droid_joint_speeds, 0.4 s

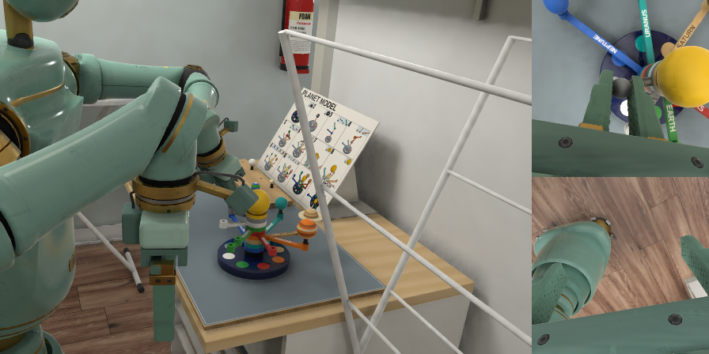R joints 139 88 -109 134 150 -128 93, 338 -367 245, 0 0 -100, 0 -100 0, 110. L joints 96 29 -93 124 113 -138 1, 462 141 147, 39 30 -87, 60 -80 0, 16. Torso joints 251. Base. Camera 353 -890 601, 16 92 -36, 99 -15 7

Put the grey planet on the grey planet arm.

[0.00, 0.00, 0.00, 0.00, 0.00, 0.00, 0.00, 0.00, -0.06, 0.00, 0.04, -0.01, -0.01, -0.05, 0.01, 1.00, 0.000, 0.000, 0.000, 0.000]
